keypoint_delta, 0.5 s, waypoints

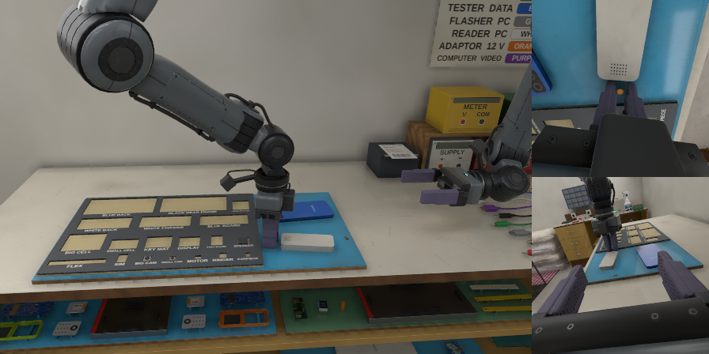R 334 385 830, -100 0 -9, -9 0 100, 94. L 17 476 753, 0 100 1, -17 1 -99, 15. Base. Camera 499, 1 40 91, 100 -1 0

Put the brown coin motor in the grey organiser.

R500500500 L500501500500500505499500496
